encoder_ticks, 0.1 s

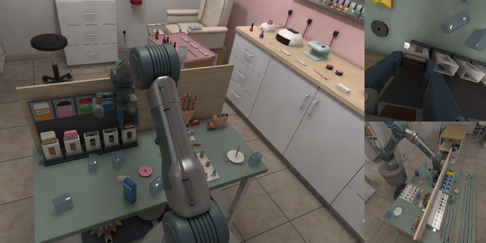R joints 22 42 87 0 49 1, 613 -234 124, 3 -1 -100, 39 92 0, 49. Torso joints 157. Base. Camera -98 290 878, 46 -62 -63, -74 -67 12
2298,2524,3038,2050,2607,2062,49,157,0,0,2048

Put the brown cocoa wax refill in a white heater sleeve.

2298,2525,3037,2051,2608,2061,64,157,0,0,2048
